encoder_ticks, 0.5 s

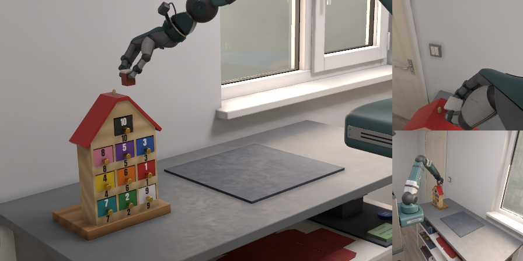R joints -41 28 96 5 52, 556 474 372, -2 61 -79, 100 3 0, 18, tips 16 30 124, 20 63 125, 3 63 125. Torso joints 789. Base. Camera -755 1270 638, 77 -58 -26, -61 -79 -3
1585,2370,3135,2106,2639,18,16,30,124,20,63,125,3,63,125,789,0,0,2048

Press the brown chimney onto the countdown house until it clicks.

1561,2419,3042,2150,2639,3,17,58,113,20,44,118,4,53,121,789,0,0,2048
